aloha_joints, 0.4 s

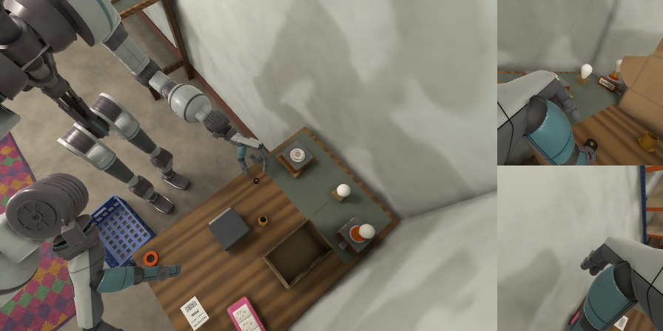R joints 95 61 -71 127 -135 107 -20, 661 -307 539, 76 19 -62, 7 -98 -21, 119, tips 21 -14 152, 30 130 154, 6 130 155. L joints -3 15 -6 111 2 -28 71, 612 186 46, 59 -58 -56, -77 -62 -17, 33, tips 22 -21 153, 22 -95 155, 8 -54 93. Torso joints 563. Base. Camera 779 -163 1083, -18 31 -93, 87 50 0
[-0.058, 0.260, -0.111, 1.935, 0.040, -0.495, 1.248, 0.28, 0.022, -0.021, 0.153, 0.022, -0.095, 0.155, 0.008, -0.054, 0.093, 1.656, 1.065, -1.235, 2.220, -2.357, 1.863, -0.345, 1.00, 0.021, -0.014, 0.152, 0.030, 0.130, 0.154, 0.006, 0.130, 0.155, 0.563, 0.000, 0.000, 0.000]

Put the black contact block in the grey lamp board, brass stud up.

[-0.032, 0.246, -0.093, 1.958, 0.118, -0.666, 1.300, 0.28, 0.022, -0.021, 0.153, 0.022, -0.094, 0.155, 0.008, -0.054, 0.093, 1.656, 1.066, -1.235, 2.221, -2.357, 1.863, -0.345, 1.00, 0.021, -0.014, 0.152, 0.030, 0.130, 0.154, 0.006, 0.130, 0.155, 0.563, 0.000, 0.000, 0.000]
